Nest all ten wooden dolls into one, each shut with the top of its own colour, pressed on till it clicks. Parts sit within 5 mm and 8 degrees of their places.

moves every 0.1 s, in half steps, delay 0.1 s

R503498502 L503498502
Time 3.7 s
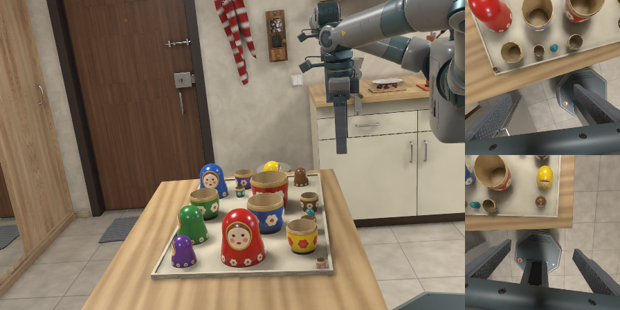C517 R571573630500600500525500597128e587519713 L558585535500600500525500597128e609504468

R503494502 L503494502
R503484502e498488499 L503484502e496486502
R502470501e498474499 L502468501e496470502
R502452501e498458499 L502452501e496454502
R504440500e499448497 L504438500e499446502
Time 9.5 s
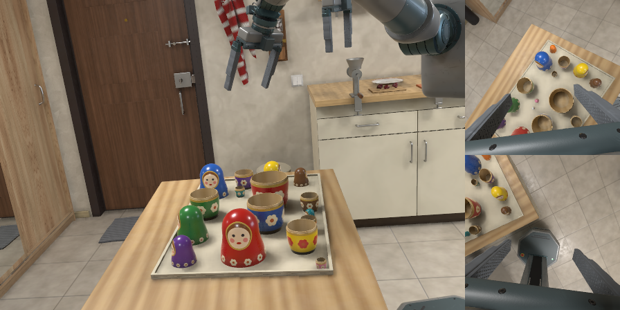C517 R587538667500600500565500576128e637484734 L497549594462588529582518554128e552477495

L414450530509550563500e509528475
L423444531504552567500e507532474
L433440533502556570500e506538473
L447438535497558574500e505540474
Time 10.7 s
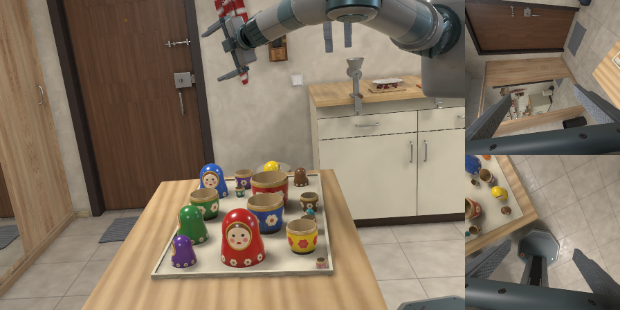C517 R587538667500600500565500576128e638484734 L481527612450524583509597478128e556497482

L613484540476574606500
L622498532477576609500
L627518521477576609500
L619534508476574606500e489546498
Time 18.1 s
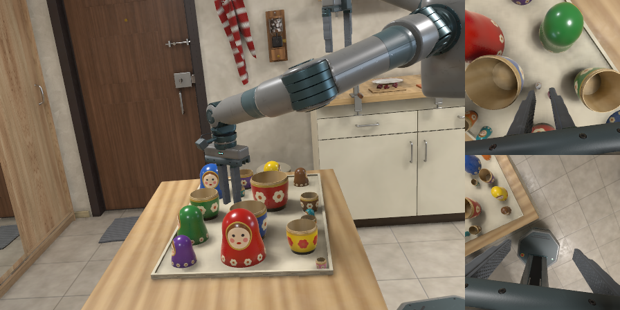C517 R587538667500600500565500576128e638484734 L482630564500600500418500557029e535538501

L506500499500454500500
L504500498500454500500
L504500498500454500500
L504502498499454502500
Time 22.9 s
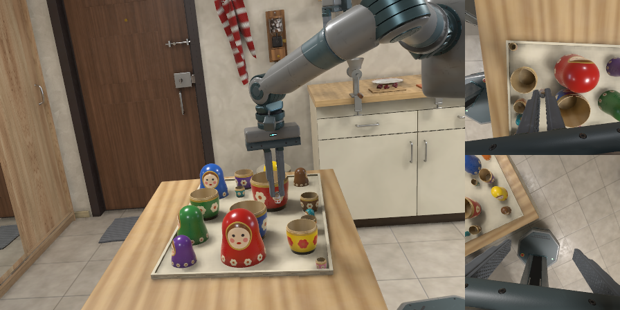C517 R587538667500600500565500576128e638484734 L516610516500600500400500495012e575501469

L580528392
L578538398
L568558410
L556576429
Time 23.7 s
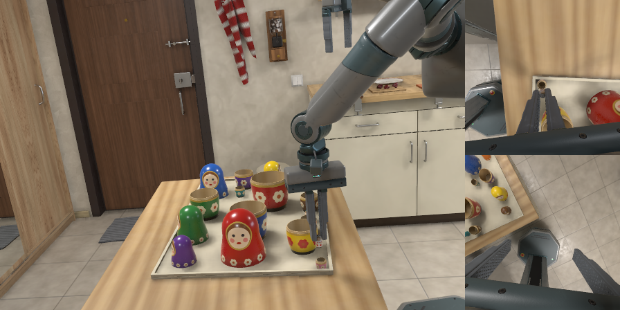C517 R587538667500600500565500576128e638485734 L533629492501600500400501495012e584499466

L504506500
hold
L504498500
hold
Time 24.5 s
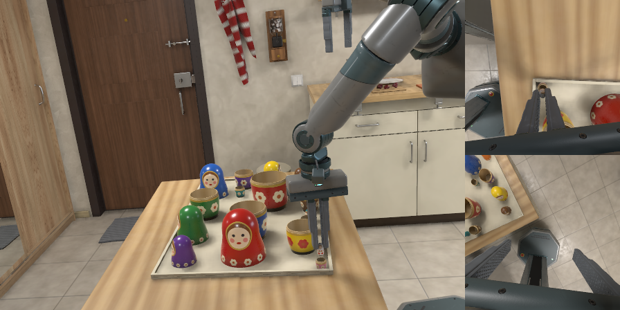C517 R587538667500600500565500576128e638484734 L533634492501600500400501495012e582501466

L502536501
L504528500
L503516502
L503508499
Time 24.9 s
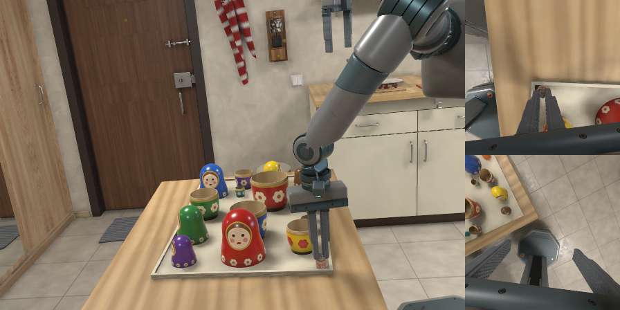C517 R587538667500600500565500576128e638484734 L533639492501600500400501495012e578503467

hold
hold
hold
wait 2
L503498502499500502523
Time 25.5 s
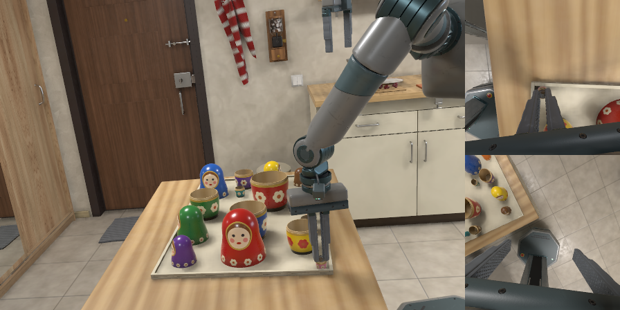C517 R587538667500600500565500576128e638484734 L533640492500600500400500495012e578504467

hold
hold
L503496499
L502482501
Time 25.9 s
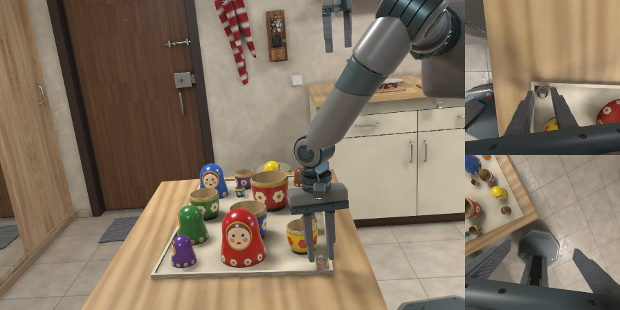C517 R587538667500600500565500576128e638484734 L533640492500600500400500495035e578504467

L498454506
L488424523e532474492
L476402544e528476494
L460400569e507488500
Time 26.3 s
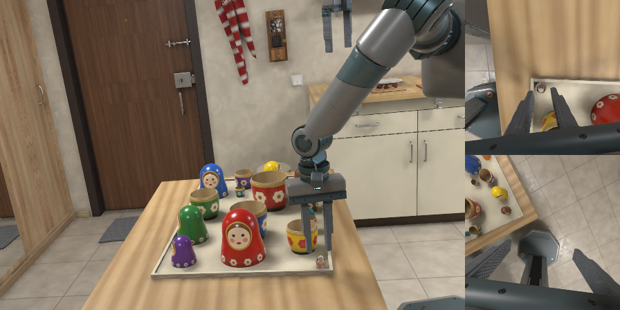C517 R587538667500600500565500576128e638484734 L531630495500600500400500495035e582500466

L448410588e485502505
L438424603
L434434610
L432444613
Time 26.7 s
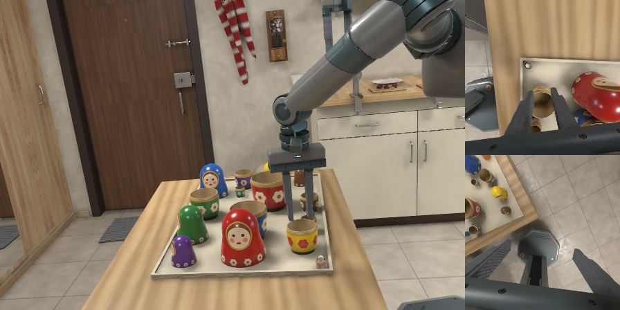C517 R587538667500600500565500576128e638484734 L521616511500600499400500495035e578501468

L431454615
L428468618
L426482621
L425494623
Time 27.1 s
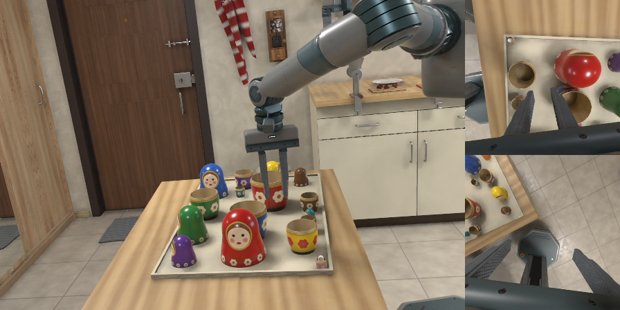C517 R587538667500600500565500576128e638484734 L509610530500600500400500495035e564510474

L427502624
L428506622
L428508622
L427514620
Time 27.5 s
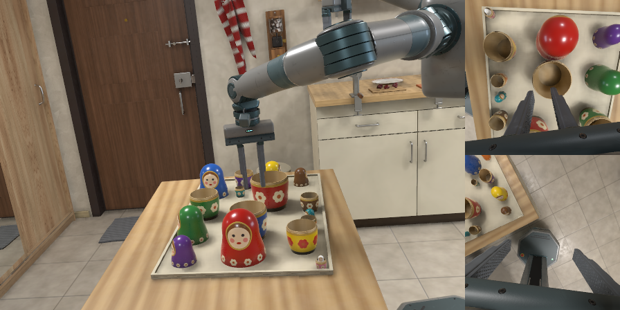C517 R587538667500600500565500576128e638484734 L496611550500600500400500495035e547523485

L429528616
L439552601e425568597
L452580581e443562585
L469594556
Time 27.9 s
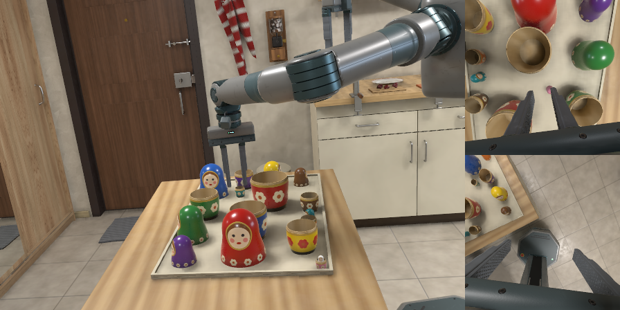C517 R587538667500600500565500576128e638484734 L485619568501600500400501495035e535535501

L484596532
L495576516
L500544504
hold
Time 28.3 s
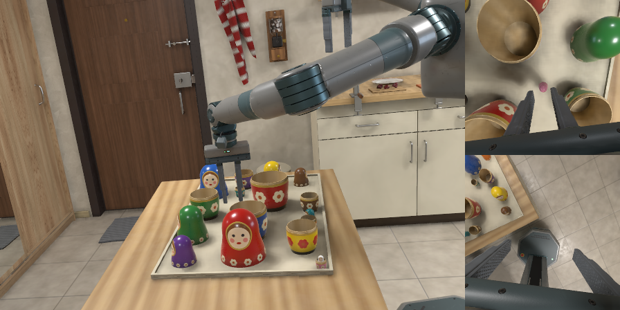C517 R587538667500600500565500576128e638484734 L483633572500600500400500495035e532542507

hold
hold
L502516501
L501534503
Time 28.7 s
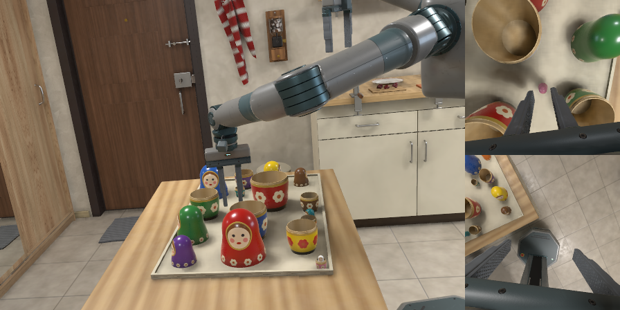C517 R587538667500600500565500576128e638484734 L483634572500600500400500495035e532542507

L503548502
L503546502
L504532500
hold
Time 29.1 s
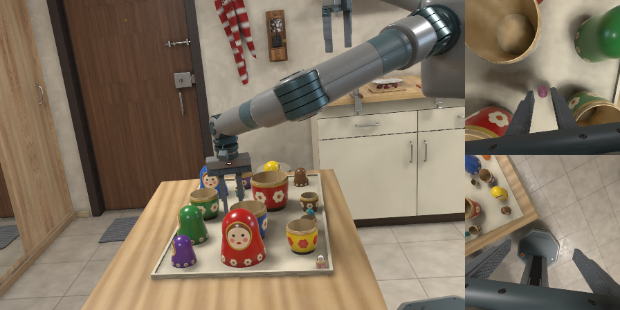C517 R587538667500600500565500576128e638484734 L483642573500600500400500495035e531545509

L503502499
hold
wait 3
L503498499500500500466
hold
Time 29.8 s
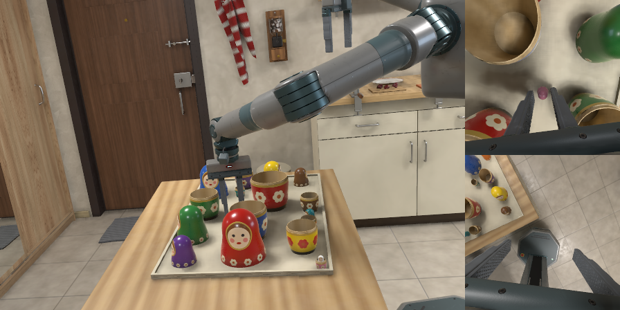C517 R587538667500600500565500576128e638484734 L483642573500600500400500495035e531546509

hold
hold
L503492499
L507470493
L514440483
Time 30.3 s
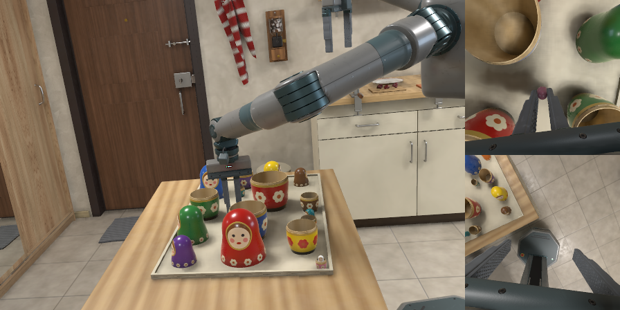C517 R587538667500600500565500576128e638484734 L483642572500600500400500495019e531545508

L522406469
L530384457
L538378446
L545384434
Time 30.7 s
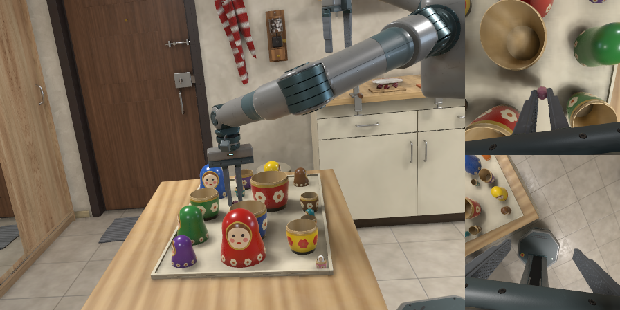C517 R587538667500600500565500576128e638484734 L486627567499600500400499495019e536536499

L557408415
L566432402
L575458389
L578474384
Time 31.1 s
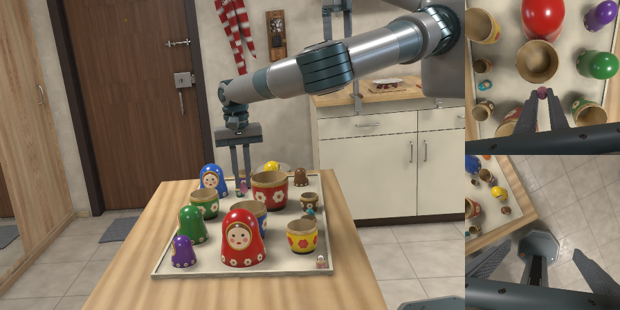C517 R587538667500600500565500576128e638484734 L495613553499600500400499495019e547524485

L580486380
L579492382e595426435
L578498379
L577504381
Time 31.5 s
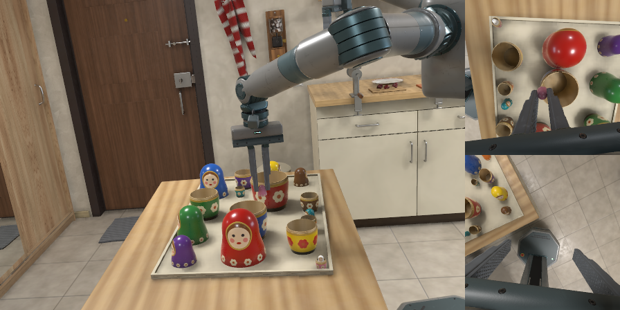C517 R587538667500600500565500576128e638484734 L507611534499600500400499495019e563510474

L577512381
L579516382
L579522382e582450472
L577528385
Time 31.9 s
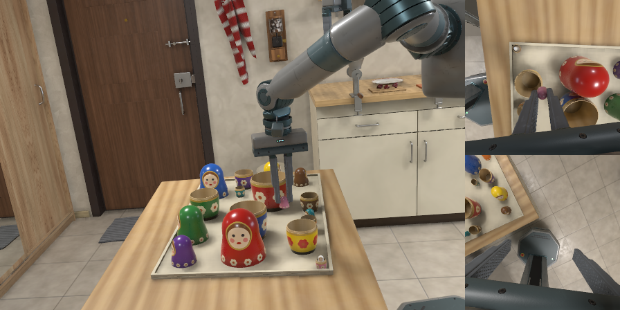C517 R587538667500600500565500576128e638484734 L520613514500600500400500495019e578499468

L569542394
L561558406
L545572431
L529574459
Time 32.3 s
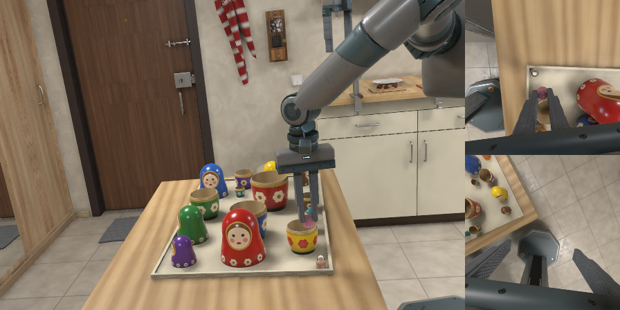C517 R587538667500600500565500576128e638484734 L531621496500600500400500495019e586496466

L515552481e484526499
Le491518499
hold
hold
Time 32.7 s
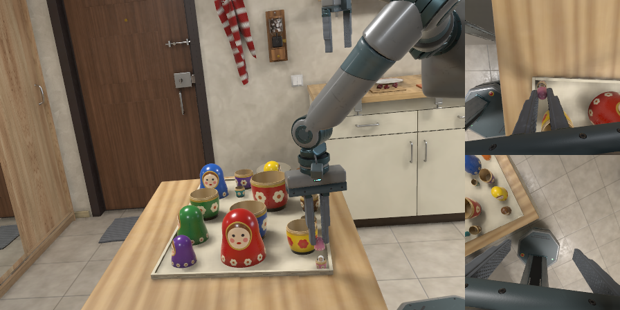C517 R587538667500600500565500576128e638484734 L533630493500600500400500495019e584499466

hold
hold
hold
hold
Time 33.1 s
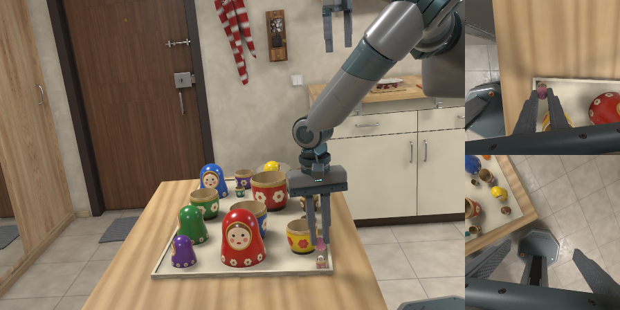C517 R587538667500600500565500576128e638484734 L533629493500600500400500495019e584499466

L500500500
hold
hold
hold
L503516499
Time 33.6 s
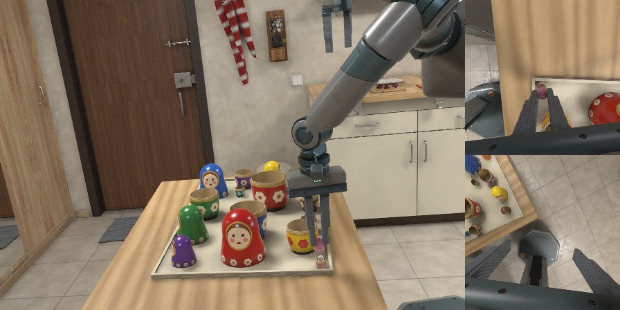C517 R587538667500600500565500576128e638484734 L533630493500600500400500495019e584499466

L504534498
L506544499
L504542500
L503534499
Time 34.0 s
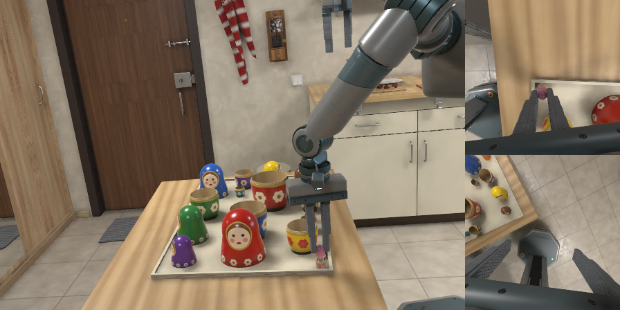C517 R587538667500600500565500576128e638484734 L533636492500600500400500495019e580502467

L503528499
L503518499
hold
hold
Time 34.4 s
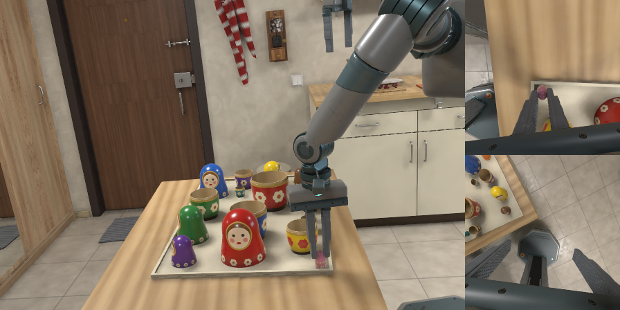C517 R588538668500600500565500576128e638484734 L533638492499600500400499495019e578503467

L503514499501500498500
hold
hold
hold
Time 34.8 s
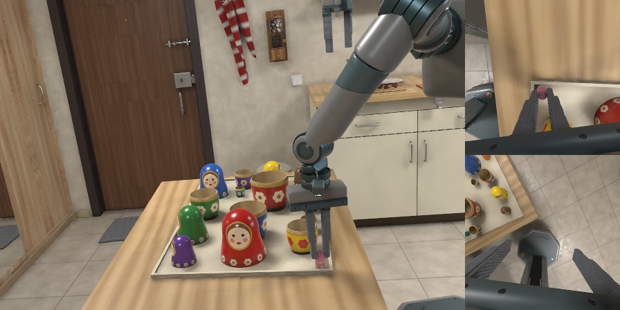C517 R587538667500600500565500576128e637484734 L533638492500600500400500494019e578503467

L501488506
L497458512
L492422523e534474491
L489392536
L486384555
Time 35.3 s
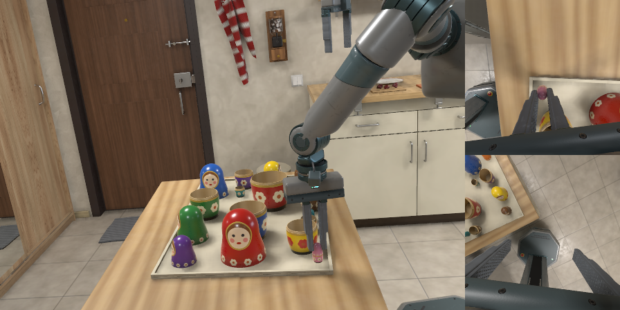C517 R587538667500600500565500576128e638484734 L531629495500600500400500495019e583499466

L481392573
L470416595
L460442613
L456466627e430542519
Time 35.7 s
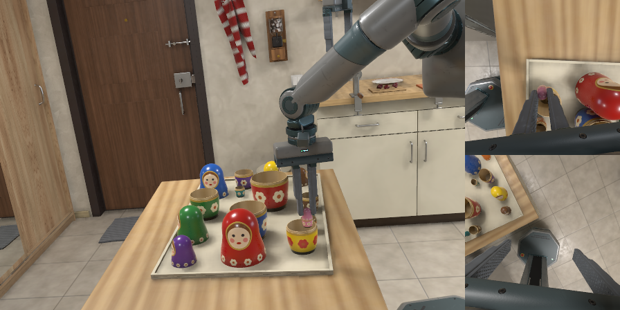C517 R587538667500600500565500576128e638484734 L527613509500600500400500495019e582497467

L456478631e416558527
L456484634
L456484634
L456486634
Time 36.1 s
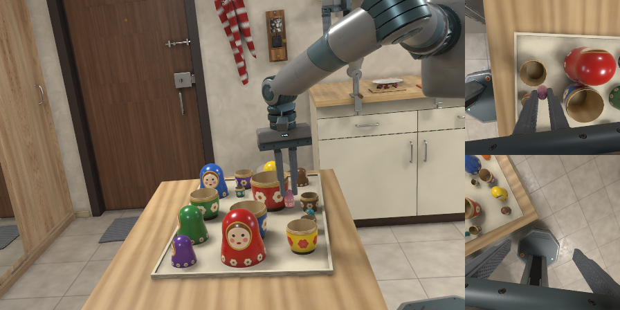C517 R587538667500600500565500576128e638484734 L518610531501600500400500495019e568507472

L456488634
L455488633
L455488633
L455486633
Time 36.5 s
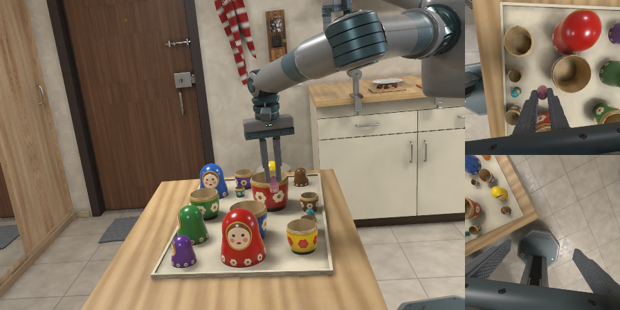C517 R587538667500600500565500576128e638484734 L511609553501600500400501495019e551519482

L456486634
L456486634
L456486634
L456488634e420560620
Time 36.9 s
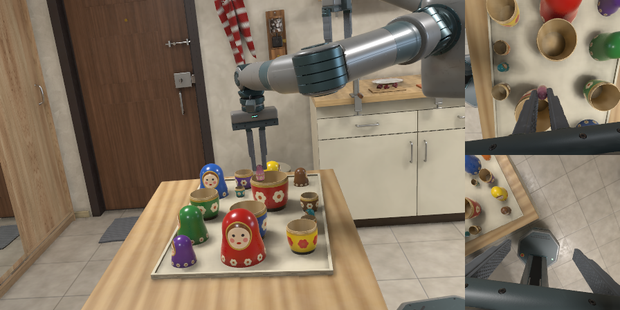C517 R587538667500600500565500576128e638484734 L503607575501600500400501495019e537533498

L456488634e427552624
L456488634e432544630
L456492631e442536627
L457506625
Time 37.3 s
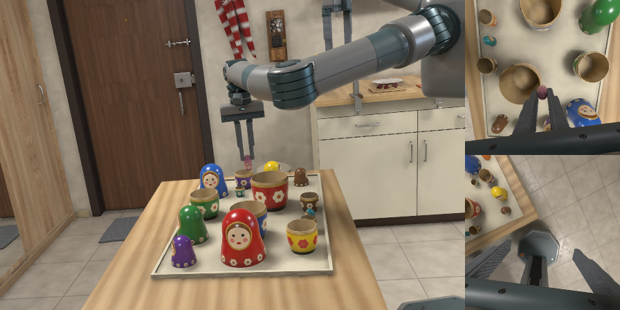C517 R587538667500600500565500576128e638484734 L495605598501600500400501494019e525540518

L462526614
L471558593
L478586571
L488598545
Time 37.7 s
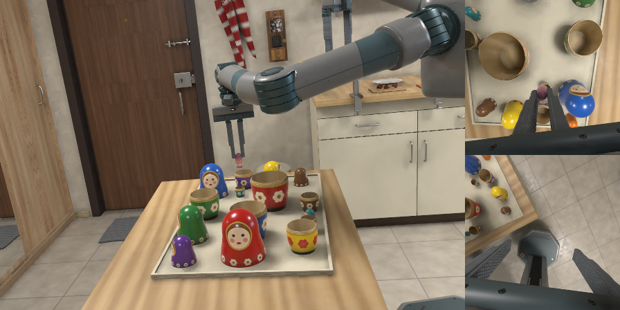C517 R587538667500600500565500576128e638484734 L489613615501600499400501495019e520547536

L494590524
L499560509
hold
hold
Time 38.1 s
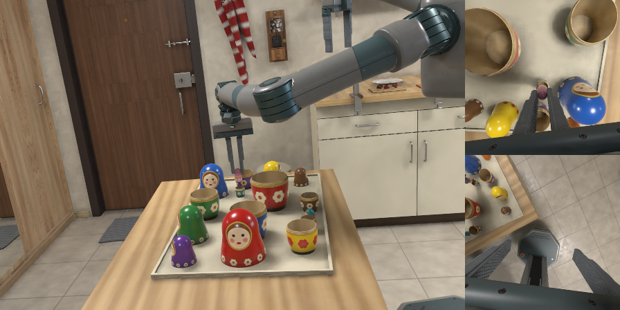C517 R587538667500600500565500576128e638484734 L487625618500600500400500495019e520552539

hold
hold
hold
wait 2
L504496500
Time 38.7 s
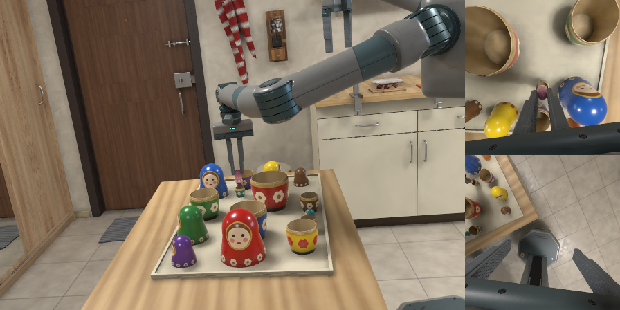C517 R587538667500600500565500576128e638484734 L488625618500600500400500495019e520552539

hold
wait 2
L503518502
L503538502
L503554502
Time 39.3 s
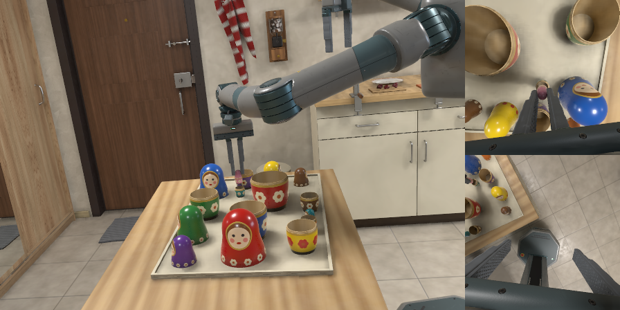C517 R587538667500600500565500576128e638484734 L488628618500600500400500495019e521553540

L502554501
L502542501
L502528501
L503514499
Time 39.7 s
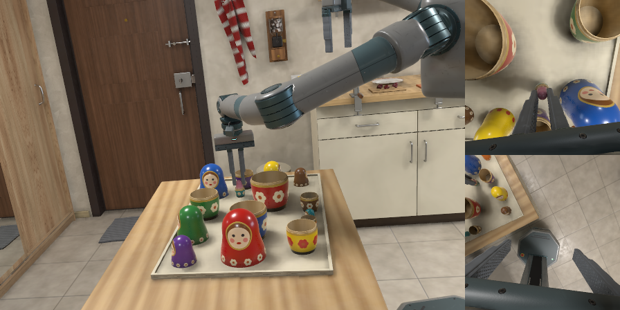C517 R587538667500600500565500576128e638484734 L488636618500600500400500495019e521557541

hold
hold
hold
L503498499500500500524
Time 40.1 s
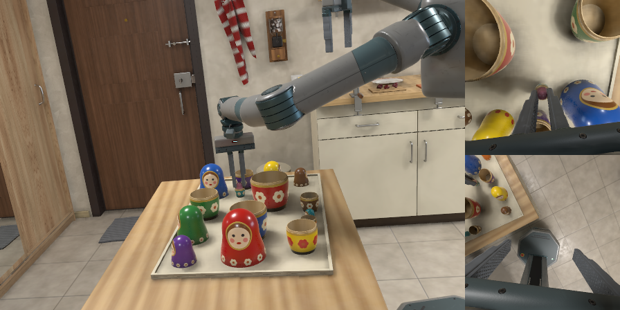C517 R587538667500600500565500576128e638484734 L488637618500600500400500495019e522557541

hold
hold
hold
L504480500
L504452500
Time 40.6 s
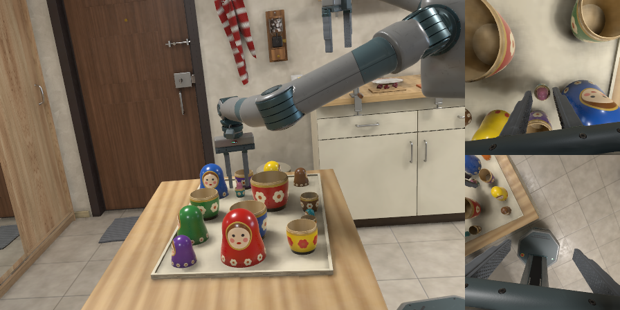C517 R587538667500600500565500576128e638484734 L488637618500600500400500495043e522557541

L506416494
L512386489
L525380473
L538392456
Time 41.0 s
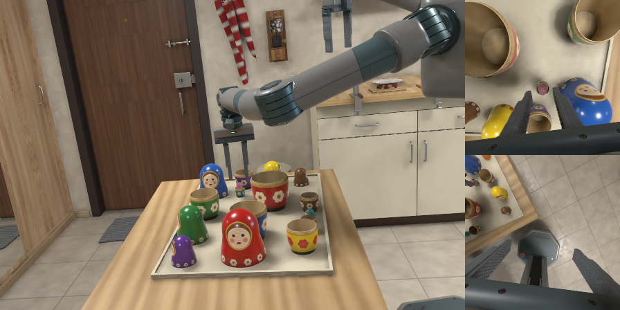C517 R587538667500600500565500576128e638484734 L488624617500600500400500495043e521550537

L555422433
L573454414
L586480396
L593494389
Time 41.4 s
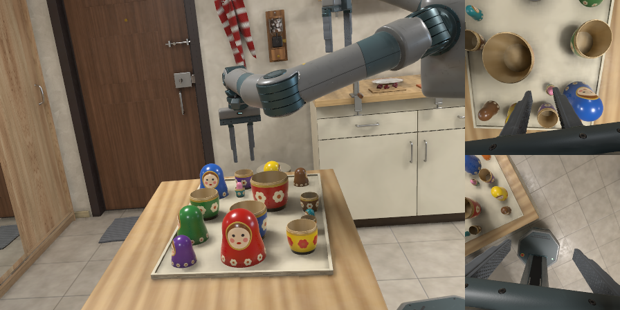C517 R587538667500600500565500576128e638484734 L497611606500600500400500495043e524544522

L594500387
L596502388
L596504388
L596506388
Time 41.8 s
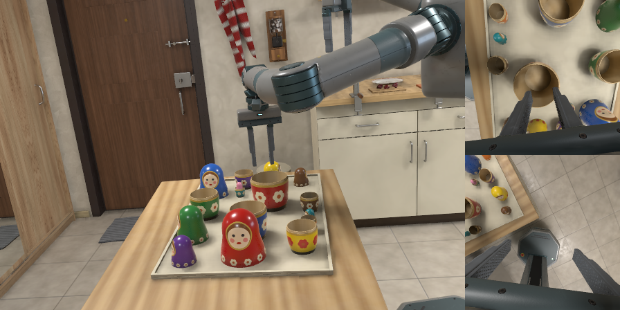C517 R587538667500600500565500576128e638484734 L512611587499600500400499495043e534537502

L594512387
L593518389
L585538398
L574564412
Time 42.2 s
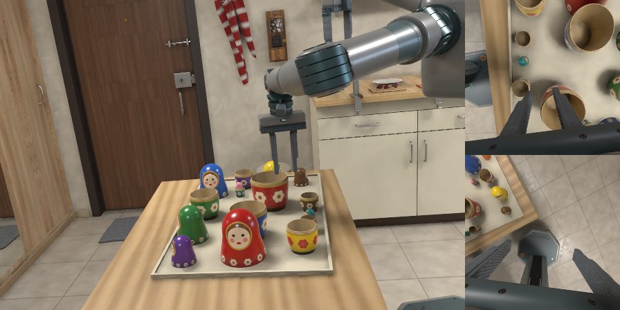C517 R587538667500600500565500576128e638484734 L527614569499600500400499495043e546525486

L557584434
L537590457
L522572476
L511542490
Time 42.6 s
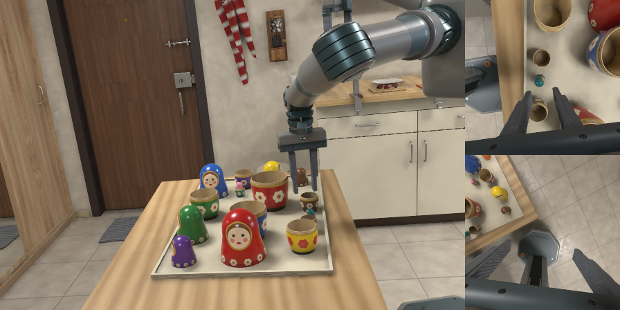C517 R587538667500600500565500576128e638484734 L536627558500600500400500495043e550523483

L507516497
hold
hold
hold
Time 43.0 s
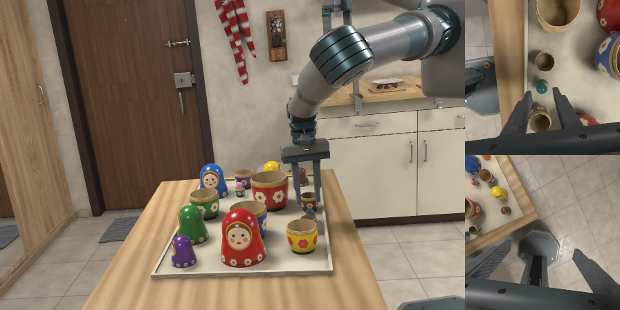C517 R587538667500600500565500576128e638484734 L537631557500600500400500495043e549523484

L504518498
L504538498
L507554497
L504552498
